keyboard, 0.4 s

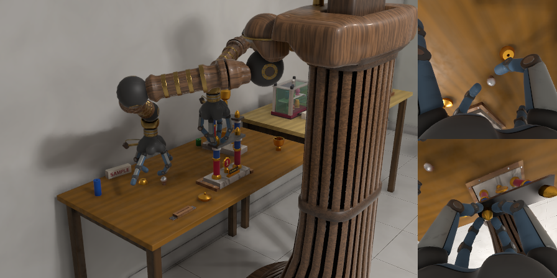R 27 777 2033, 6 100 7, 96 -4 -29, 34, tips 0 -27 179, 27 0 178, 0 27 179, -27 0 179. L -249 924 2002, 0 100 0, -89 1 46, 49, tips 0 34 165, 146 0 158, 0 -34 164, -145 0 159. Base. Camera 1713, 0 36 93, 100 1 0

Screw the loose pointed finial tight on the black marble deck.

R> f1 k3 q41 l3 x4 thumb 0 3 0 index -2 0 0 middle 0 -4 0 ring 3 0 0 L> x1
